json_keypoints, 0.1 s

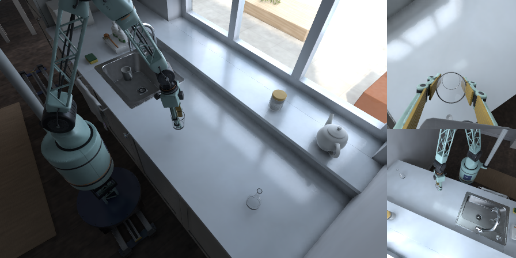R 501 -333 1012, 11 -11 -99, -78 -63 -2, 74. Base. Camera -88 -986 2045, 45 42 -79, 68 -74 0
{"arm": {"points": [487.3, -319.3, 1130.4, 537.2, -303.0, 1012.7, 464.1, -362.1, 1011.0]}, "base": [0.0, 0.0, 0.000]}

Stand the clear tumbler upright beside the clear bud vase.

{"arm": {"points": [481.2, -375.2, 1130.0, 525.7, -367.4, 1011.9, 462.3, -416.1, 1011.8]}, "base": [0.0, -0.1, 0.000]}
